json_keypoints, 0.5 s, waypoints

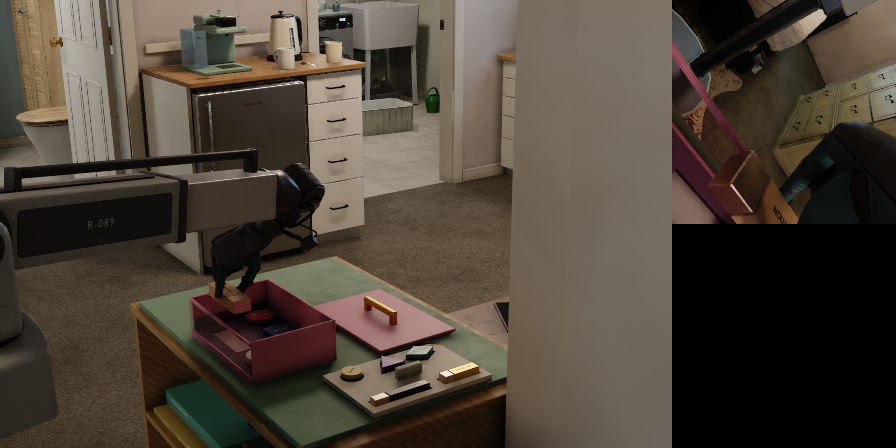R 601 196 924, 5 40 -91, -98 19 3, 10, tips 15 26 122, 15 69 123, 7 33 70, -8 29 65, -17 31 57. Base. Camera -325 -1131 1554, 64 71 -30, 74 -67 -3
{"arm": {"points": [595.1, 148.1, 1033.4, 616.2, 193.4, 923.3, 586.7, 199.1, 924.1], "thumb": [15.2, 25.9, 121.8], "index": [14.8, 69.3, 123.0], "middle": [6.9, 32.6, 70.3], "ring": [-7.6, 28.7, 65.0], "little": [-16.7, 30.6, 56.9]}, "base": [0.0, 0.0, 0.000]}

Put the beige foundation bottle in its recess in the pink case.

{"arm": {"points": [597.7, 151.8, 1013.5, 611.7, 193.3, 901.3, 591.9, 196.5, 901.9], "thumb": [16.5, 44.3, 116.4], "index": [17.5, 50.1, 119.0], "middle": [6.8, 32.2, 70.8], "ring": [-7.8, 29.0, 63.8], "little": [-16.2, 30.6, 57.5]}, "base": [-0.3, -0.1, 0.000]}
